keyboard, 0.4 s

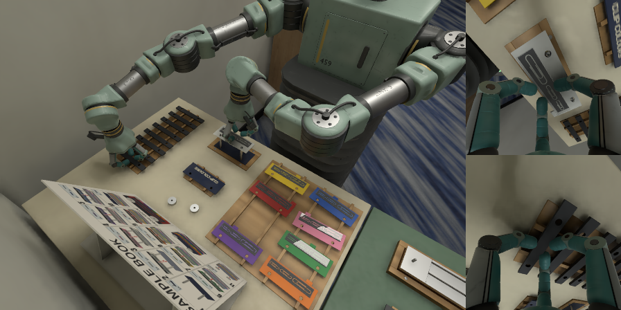R -337 705 558, 6 100 7, 61 -9 79, 20, tips 0 -19 132, 14 11 132, -14 11 131. L 19 644 615, -4 100 -5, -61 -7 -79, 25, tips 0 26 133, 15 -11 131, -14 -11 131. Base. Camera 708, 1 77 64, 100 -1 0

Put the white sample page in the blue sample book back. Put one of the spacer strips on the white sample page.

R> x15 L> f2 x15
